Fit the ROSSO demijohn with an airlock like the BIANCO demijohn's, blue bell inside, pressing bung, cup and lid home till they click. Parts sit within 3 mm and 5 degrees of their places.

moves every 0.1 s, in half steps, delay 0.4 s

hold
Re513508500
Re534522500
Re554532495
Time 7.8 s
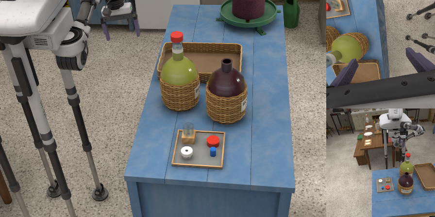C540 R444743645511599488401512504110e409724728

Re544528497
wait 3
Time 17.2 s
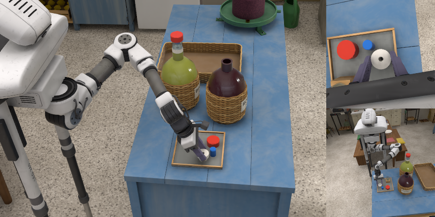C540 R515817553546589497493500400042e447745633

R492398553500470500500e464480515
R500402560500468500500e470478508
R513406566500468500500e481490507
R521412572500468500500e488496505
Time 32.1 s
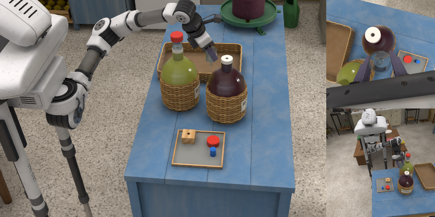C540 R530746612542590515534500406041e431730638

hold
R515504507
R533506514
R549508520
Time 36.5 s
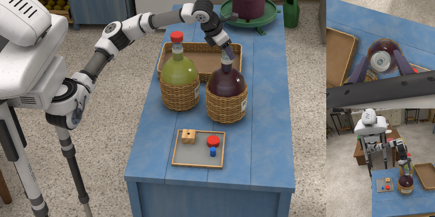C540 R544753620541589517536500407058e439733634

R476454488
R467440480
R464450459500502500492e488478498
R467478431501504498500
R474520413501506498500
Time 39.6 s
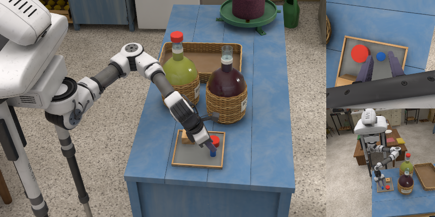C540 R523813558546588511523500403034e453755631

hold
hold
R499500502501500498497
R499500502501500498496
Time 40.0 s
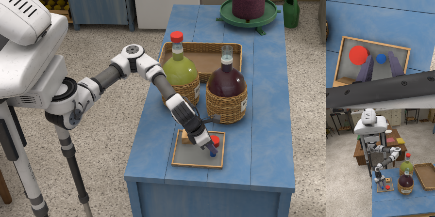C540 R524817559546588511523500403034e453757630

R500500500500500500500
R500500500500500500497
hold
R500500500500500500497
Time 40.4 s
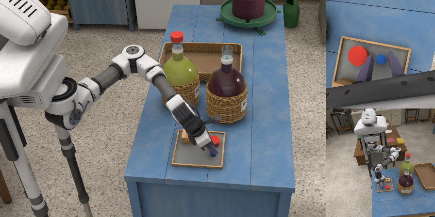C540 R525818559546588511523500403034e453758630

hold
R500500500500500500497
R500500500
hold
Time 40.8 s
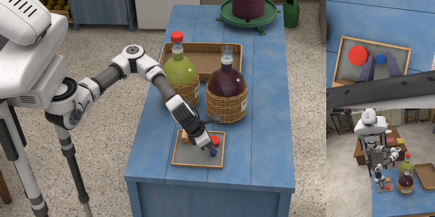C540 R525818559547588511523500403027e453758630

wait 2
R500482500
R500460503
R501436511
R501422524
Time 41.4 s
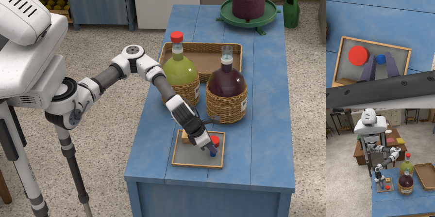C540 R525817559547588511523500403022e453758630

R502412541
R503410552499498502500
R504408558
R501410558
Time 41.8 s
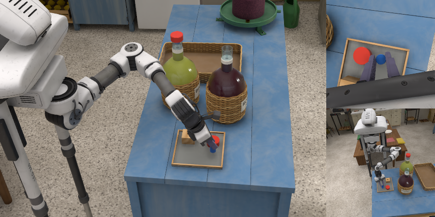C540 R525810560547588512523500403022e452754631

R503410559
R504410558498498499500
R504410558
R504410561
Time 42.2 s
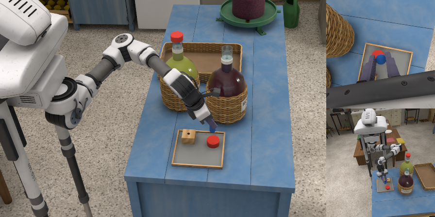C540 R525792570546588512524500403022e445746635

R507412560
R508414562
R512414564500498500500
R513416566
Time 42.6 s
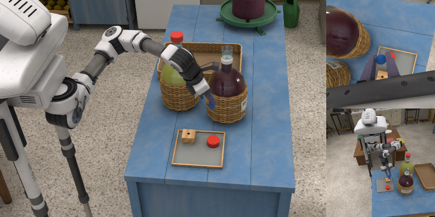C540 R526776581546588512525499403022e437739638

R516418568501498498500
R518422569
R520430566
R521440559500498500500
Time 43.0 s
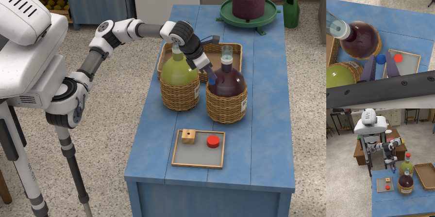C540 R528755595546588512526500403022e432733638

R518454547
R513468534
R507484519
hold
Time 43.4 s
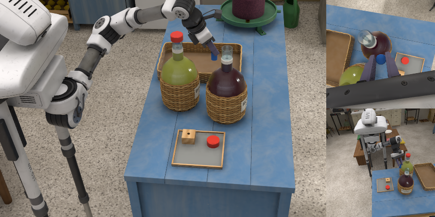C540 R531739609546588513527500404022e431727636

hold
hold
R516504506
R532508511
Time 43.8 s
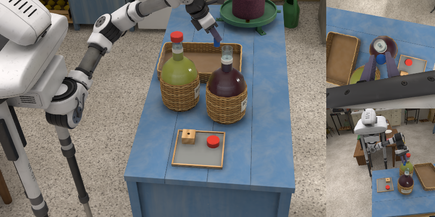C540 R534732617546588513528500404022e433724634

R544512513
R542514512
R530518507501500498500
R515520504
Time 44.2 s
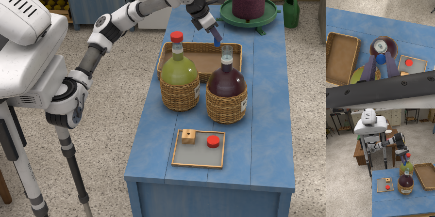C540 R535732617546588514528500404022e433724634

R504526501
R502530501
R502534501
R500532500
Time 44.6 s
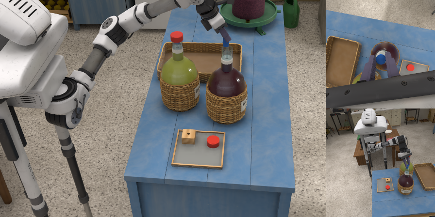C540 R543735620546588514528500404022e439726631

R500520500
hold
R499500502
hold
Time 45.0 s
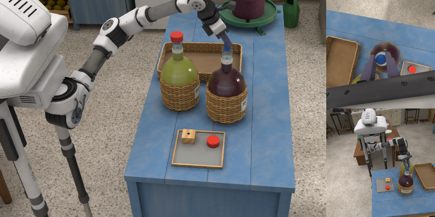C540 R544741620546588514528501404022e438729633

hold
hold
R500500500500500500514
hold
hold
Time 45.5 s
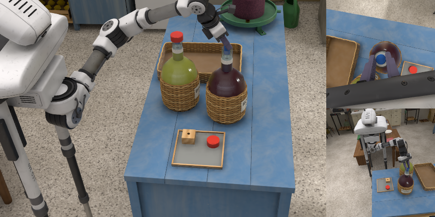C540 R544744620546588514528501404022e438730634

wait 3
R495490496
R487476494
R467480486500502500524e482498509
R443508471500504500500
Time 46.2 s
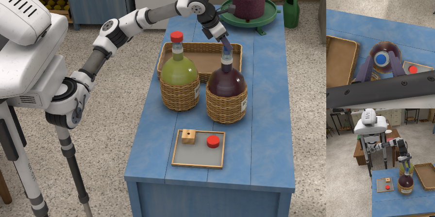C540 R544744620546588514528501404036e438730634

R427540460500506500500
R422558453500506500500
R430572447499508502500
R446586442499508502500
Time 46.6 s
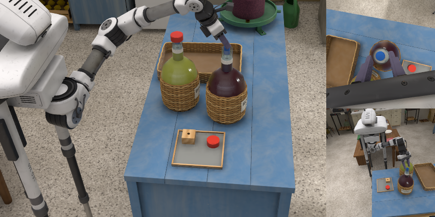C540 R541741619547587514527500404036e436729634

R466596441499508502500
R481600442499508502500
R492602444499506502500
R499604445500506503500
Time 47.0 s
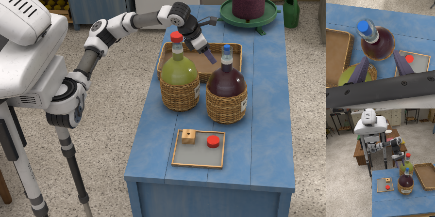C540 R526751609548587512523501403060e425735642

R505604444502506501500
R508602447500506500500
R509602445500506500500e534550494
R511602446500506500500e536552491
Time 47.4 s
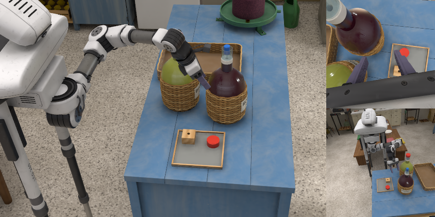C540 R521768599548587509518500402060e424743645

R511600446500506500500e536548488
R510592454500506500500e531546487
R508578460
R507558470500504500500
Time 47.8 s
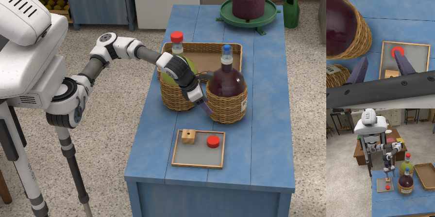C540 R522792586548588507514500401060e430752644

R504534480
R501516493
hold
hold
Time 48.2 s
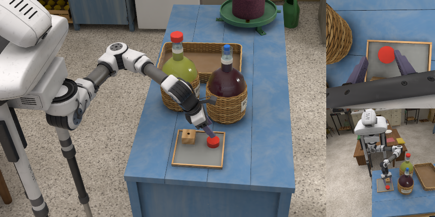C540 R524811576548588505510500400060e437762641

hold
hold
R504510501
R509522502
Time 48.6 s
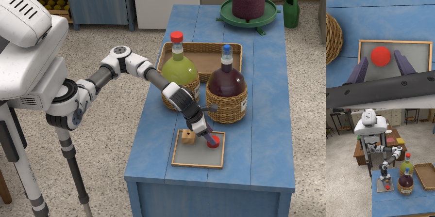C540 R524816573548588504509500400060e439764640

R510530503
R509528502
R504516501
hold
R500500500
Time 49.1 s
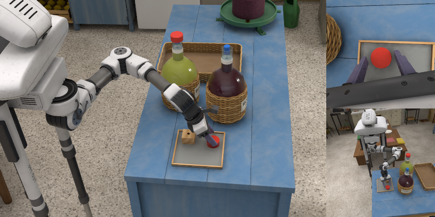C540 R526818573548588504509500400060e440765640

R500500500500500500493
hold
hold
R500500500500500500493
hold
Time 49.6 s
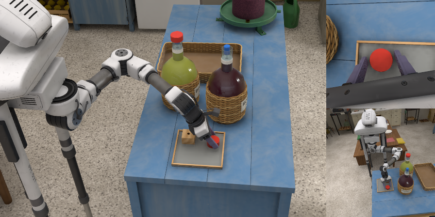C540 R526821574548588504509500400060e440767640

R500500500500500500493
hold
R500500500500500500493
hold
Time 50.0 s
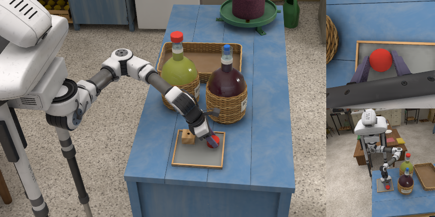C540 R526821574548588504509500400049e440767640

hold
R500480500
R499458502
R501432508500498500500
R500416516500496500500
R501402524500492500500
R500396531500492500500
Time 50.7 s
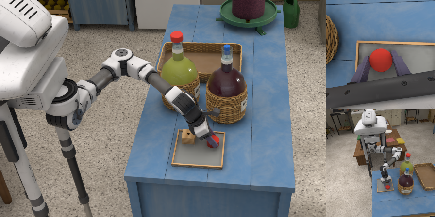C540 R526821574548588504509500400048e440766640

R501392537500490500500
R502392538500490500500
R501394537500490500500
R501396540500490500500
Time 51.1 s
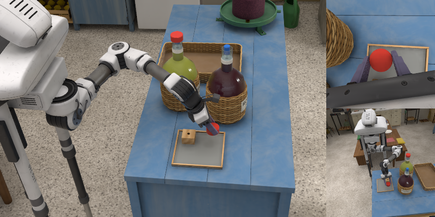C540 R526804577548588506511500401048e438758641

R501396543500490500500
R504398545500492500500
R506400549498492499500
R509404555498490499500
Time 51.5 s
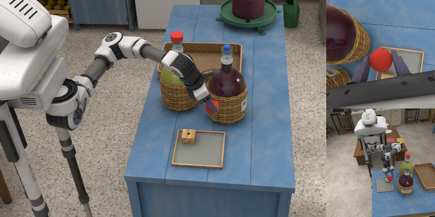C540 R527782585547588509518500402048e435747641

R511408561500488500500
R514412564500490500500
R514422564501490498500
R513432563501490498500
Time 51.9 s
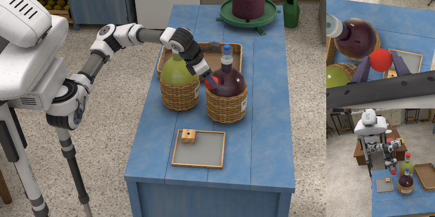C540 R527764593547588511524500403048e432738639

R513450553501492498500
R511468537500494500500
R506486521
R502494507
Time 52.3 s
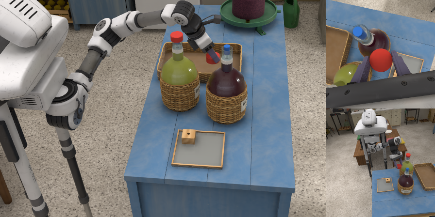C540 R530743607546588515532499405048e431730637

hold
R500500500
R504502501500500500490
R518504507
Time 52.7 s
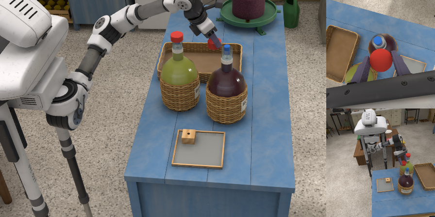C540 R532735615545588517536499407048e432726635

R532506511
R547508518
R551508519
R541512516501500498500
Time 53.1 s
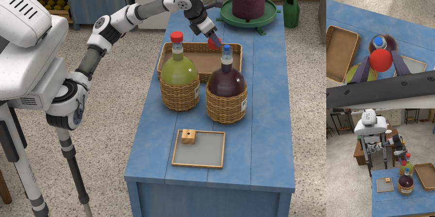C540 R532735616545588517536500407048e432726635

R526518509
R512522505
R503522503
R502522501
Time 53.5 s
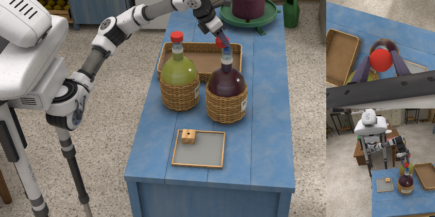C540 R541737619545588517536500407048e438727631

R500522500
R500514500
hold
R500502500
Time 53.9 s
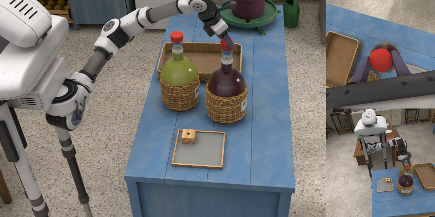C540 R544741620545587518536500407048e439729632

hold
R500504500
R502512501500500503500
R503524503499500504500
R504534501498500506500
R506540502496500507500
R506542502
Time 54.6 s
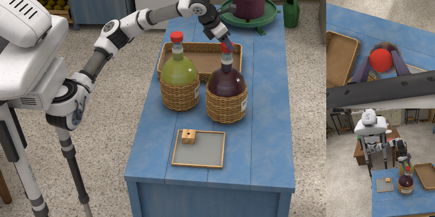C540 R544744620546587518536500407048e439730633

hold
hold
R507538504
R506528502499500504500
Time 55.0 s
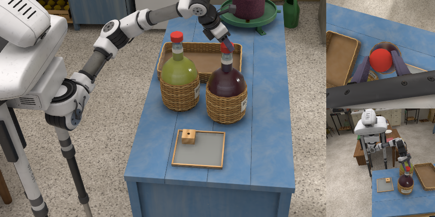C540 R544744620546587518536500407048e440730632

R503518503499500502500
R502508501
R502502501500500500500
R500498500
R500494500
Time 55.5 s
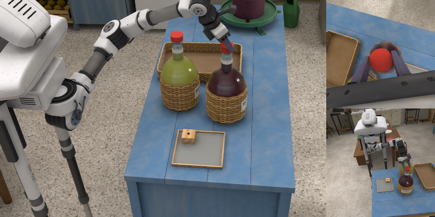C540 R544744620545587518536500407048e440731632

hold
hold
R500494500500500497518
hold
